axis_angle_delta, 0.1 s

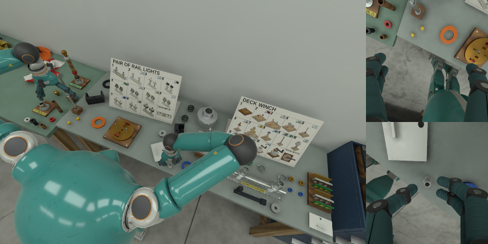R 303 -195 47, 0 1 -100, 71 -70 0, 31, tips 0 -24 145, 12 24 147, -12 23 147. L 308 382 266, 1 0 -100, 42 -91 0, 126, tips 0 75 145, 12 -74 147, -12 -74 147. Base. Camera -29 -316 954, 54 14 -83, 37 -92 9

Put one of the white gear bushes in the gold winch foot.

right position: 0.1 -0.1 -1.8; rotation: 0.18 -0.76 -0.63 0.1; gripper: 2.3; thumb: 0.0 0.5 0.0; index: 0.0 -0.5 0.0; middle: 0.0 -0.6 0.0
left position: 0.0 0.0 0.0
base: 0.0 0.0 0.0
